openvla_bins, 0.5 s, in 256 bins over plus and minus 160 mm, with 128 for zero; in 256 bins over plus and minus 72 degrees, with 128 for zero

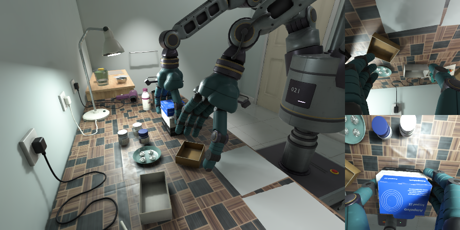R -11 -8 886, 1 91 41, -40 -37 84, 145, tips 0 -91 231, 37 78 235, 0 82 234, -37 79 234. L 83 94 578, -32 90 29, 22 37 -90, 175, tips 0 103 232, 37 -100 235, 0 -100 235, -37 -100 235. Camera 453, -4 -91 -42

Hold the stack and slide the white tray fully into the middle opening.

128 128 128 128 128 128 164 128 128 128 128 128 128 128 128 128 128 128 128 63 172 76 131 129 137 221 128 128 128 128 128 128 128 128 128 128 128 128
